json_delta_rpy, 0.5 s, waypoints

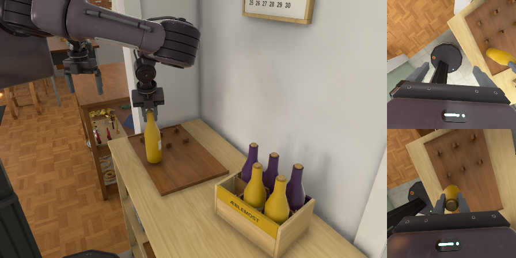R 427 -114 208, 16 20 -97, 79 -61 0, 28. L 305 108 303, -1 0 -100, 49 -87 0, 110. Base. Camera -168 -887 660, 65 60 -47, 67 -74 -3

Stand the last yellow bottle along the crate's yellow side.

{"right": {"position": {"x": -3.4, "y": -72.1, "z": 54.9}, "rotation": {"roll": -0.3, "pitch": -0.3, "yaw": -10.0}, "grip": 0.00}, "left": {"position": {"x": -1.0, "y": 0.4, "z": 0.3}, "rotation": {"roll": -0.1, "pitch": 0.0, "yaw": 0.0}}, "base": {"forward": -0.1, "left": 0.0, "turn_left": 0.0}}
